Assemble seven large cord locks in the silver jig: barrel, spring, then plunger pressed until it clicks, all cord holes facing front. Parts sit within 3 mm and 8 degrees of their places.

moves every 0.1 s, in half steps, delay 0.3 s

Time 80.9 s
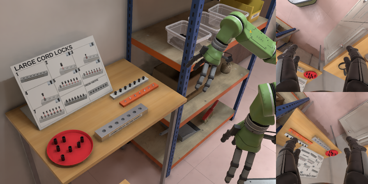C539 R566669486461592495512500401126t518426647i518574647m482574647r482426647e659645494 L578670383485599502487500401126t518574647i518426647m482426647r482574647e653646392

L504498501
hold
hold
B501501499
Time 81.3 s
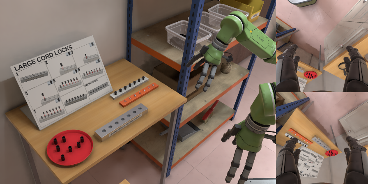C539 R566669486461592495512500401126t518426647i518574647m482574647r482426647e659645495 L578670383485599502487500401126t518574647i518426647m482426647r482574647e654646392

B505503495
B511507489
B518512482
B525516476
B532519471
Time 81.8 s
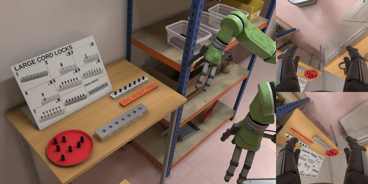C539 R566668487461592496511500401126t518426647i518574647m482574647r482426647e659645494 L577669384485599502486500401126t518574647i518426647m482426647r482574647e653646392

B537522466
B542525461
B546527456
B550530452
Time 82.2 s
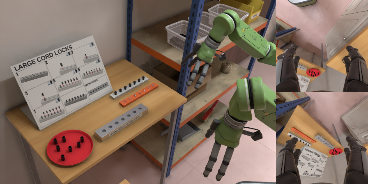C539 R558668490461592498504500400126t518426647i518574647m482574647r482426647e652645491 L561669387485599503479500402126t518574647i518426647m482426647r482574647e640645389

B553531449
B556532448
B557533447
B558534446
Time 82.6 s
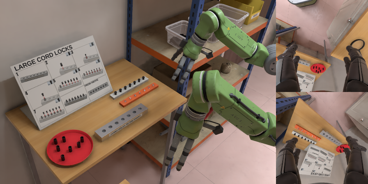C539 R545669498461592504491500400126t518426647i518574647m482574647r482426647e640645487 L535670395486599505466500406126t518574647i518426647m482426647r482574647e615645387

B558534445
B557533446
B555532448
B552531451
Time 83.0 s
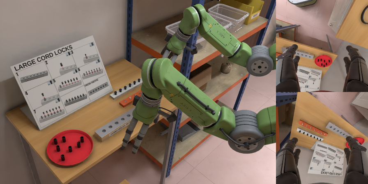C539 R531669509462592510476500403126t518426647i518574647m482574647r482426647e623645484 L505670409487599507452500412126t518574647i518426647m482426647r482574647e583645389

B549529453
B545527457
B541524462
B535521467
